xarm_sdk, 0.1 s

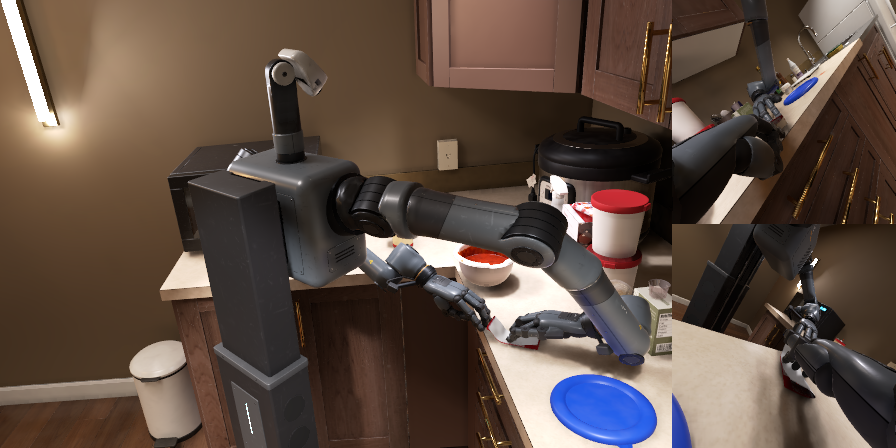R 332 -434 903, -10 39 -92, -8 92 39, 0, tips 58 103 74, 29 105 123, 6 107 125, -18 105 121. L 320 -248 902, 4 -40 -92, -9 91 -40, 10, tips 29 -81 90, 29 -107 123, 6 -107 125, -18 -104 121. Camera -639 -883 1675, 62 68 -38, 71 -70 -10
right.set_servo_cartesian([331.7, -434.4, 903.3, 156.7, -3.7, -173.6])
right.set_gripper_position(0)
right.move_thumb(57.9, 103.0, 73.9)
right.move_index(29.0, 105.5, 123.5)
right.move_middle(5.6, 107.1, 124.8)
right.move_ring(-17.8, 104.9, 120.7)
left.set_servo_cartesian([319.8, -247.5, 902.4, -156.3, 0.2, -174.4])
left.set_gripper_position(88)
left.move_thumb(28.7, -80.6, 90.0)
left.move_index(29.2, -107.4, 122.9)
left.move_middle(5.6, -106.6, 124.8)
left.move_ring(-17.7, -104.2, 121.2)

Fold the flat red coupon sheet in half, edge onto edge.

right.set_servo_cartesian([332.4, -436.0, 898.1, 156.8, -3.7, -173.5])
right.move_thumb(57.8, 103.1, 73.9)
right.move_index(28.8, 104.8, 124.5)
right.move_middle(5.6, 106.7, 124.7)
right.move_ring(-17.6, 104.7, 120.8)
left.set_servo_cartesian([319.8, -247.3, 902.3, -156.3, 0.2, -174.4])
left.set_gripper_position(62)
left.move_thumb(29.4, -82.4, 87.3)
left.move_index(28.9, -105.0, 124.2)
left.move_middle(5.6, -106.8, 124.8)
left.move_ring(-17.9, -103.5, 121.4)
